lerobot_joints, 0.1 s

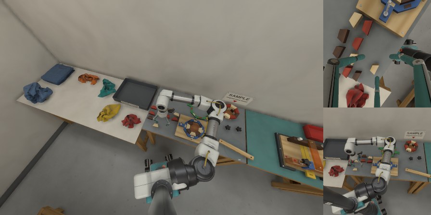R joints 87 42 -87 109 -92 93 98, 432 -103 125, -3 -2 -100, -86 50 1, 85, tips 0 -48 200, 42 25 200, -42 25 199. Torso joints 408. Base. Camera 54 -21 1046, 49 -9 -87, -19 -98 0
{"j1.pos": 86.9, "j2.pos": 41.9, "j3.pos": -86.6, "j4.pos": 109.4, "j5.pos": -91.7, "j6.pos": 93.3, "j7.pos": 97.6, "grip.pos": 48, "thumb_x.pos": 0.0, "thumb_y.pos": -48.3, "thumb_z.pos": 199.6, "index_x.pos": 42.2, "index_y.pos": 24.7, "index_z.pos": 199.6, "middle_x.pos": -42.2, "middle_y.pos": 24.5, "middle_z.pos": 199.2, "t1.pos": 407.5, "forward.pos": 0.0, "left.pos": 0.0, "turn_left.pos": 0.0}

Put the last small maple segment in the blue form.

{"j1.pos": 82.2, "j2.pos": 33.7, "j3.pos": -89.0, "j4.pos": 105.6, "j5.pos": -97.9, "j6.pos": 88.4, "j7.pos": 98.5, "grip.pos": 48, "thumb_x.pos": 0.0, "thumb_y.pos": -49.1, "thumb_z.pos": 199.6, "index_x.pos": 42.3, "index_y.pos": 24.9, "index_z.pos": 199.4, "middle_x.pos": -42.5, "middle_y.pos": 24.7, "middle_z.pos": 199.0, "t1.pos": 407.5, "forward.pos": -0.1, "left.pos": -0.1, "turn_left.pos": 0.0}
